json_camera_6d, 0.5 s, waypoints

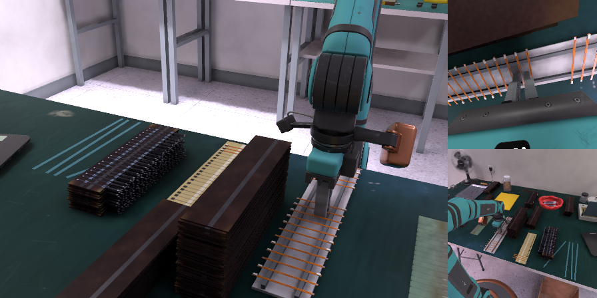R 170 99 776, -1 88 47, 43 -42 80, 10. Camera 470, 1 -88 -47
{"arm": {"position": [0.170, 0.099, 0.776], "rotation": [-0.904, -0.210, 0.371, 0.426, -0.420, 0.801], "gripper": 0.010}}

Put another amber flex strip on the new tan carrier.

{"arm": {"position": [0.170, 0.094, 0.773], "rotation": [-0.904, -0.208, 0.373, 0.426, -0.414, 0.804], "gripper": 0.000}}
